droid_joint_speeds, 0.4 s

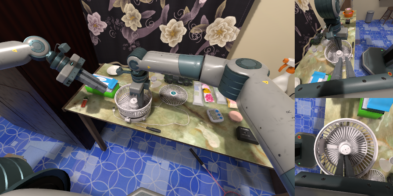R joints 85 -9 -95 75 -94 84 -5, 552 193 68, 0 0 -100, 100 0 0, 4. L joints 109 86 -115 118 -55 53 -57, 485 340 194, 19 -68 -70, -97 -26 0, 12. Torso joints 613. Base. Head 17 48. Camera 130 27 616, 63 20 -75, 30 -95 0

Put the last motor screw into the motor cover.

[-0.01, 0.00, 0.00, 0.00, 0.00, 0.00, 0.00, 0.96, 0.00, 0.00, 0.00, 0.00, 0.00, 0.00, 0.00, 0.90, 0.000, 0.000, 0.000, 0.000, 0.00, 0.00]
